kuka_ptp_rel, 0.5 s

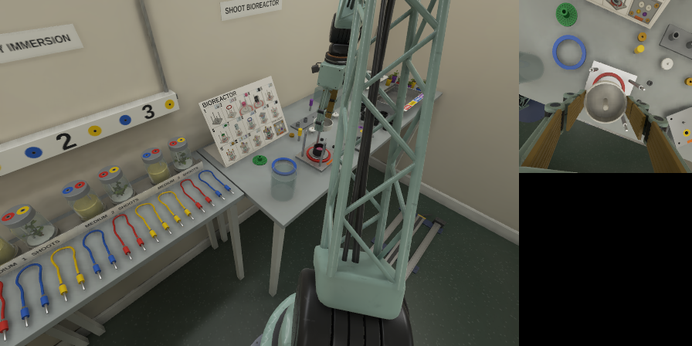R joints 53 36 97 1 47 111, 507 -626 204, 0 2 -100, 26 -97 -2, 79. Torso joints 155. Base. Camera 41 155 738, 54 -48 -69, -67 -74 0

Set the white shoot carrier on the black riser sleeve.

PTP_REL {A1 0.65, A2 5.07, A3 1.72, A4 0.01, A5 -6.79, A6 -0.65}
GRIP(74.6)
